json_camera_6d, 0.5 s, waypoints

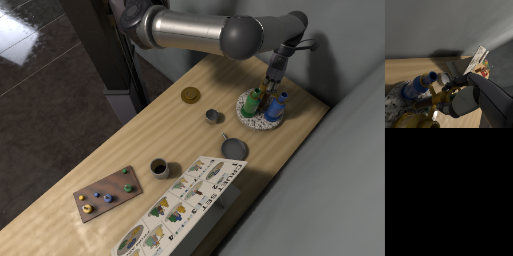R 266 -140 833, 0 42 91, -40 83 -38, 20, tips 11 21 104, 21 53 106, 6 54 105, -8 34 52. Base. Camera 873, 0 -42 -91
{"arm": {"position": [0.266, -0.140, 0.833], "rotation": [0.919, 0.361, -0.161, -0.395, 0.835, -0.383], "gripper": 0.020, "thumb": [0.011, 0.021, 0.104], "index": [0.021, 0.053, 0.106], "middle": [0.006, 0.054, 0.105], "ring": [-0.008, 0.034, 0.052]}, "base": [0.000, 0.000, 0.000]}

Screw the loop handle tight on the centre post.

{"arm": {"position": [0.266, -0.141, 0.833], "rotation": [-0.122, 0.903, -0.412, -0.992, -0.115, 0.041], "gripper": 0.005, "thumb": [0.014, 0.034, 0.101], "index": [0.019, 0.045, 0.104], "middle": [0.005, 0.047, 0.103], "ring": [-0.008, 0.034, 0.049]}, "base": [0.000, 0.000, 0.000]}
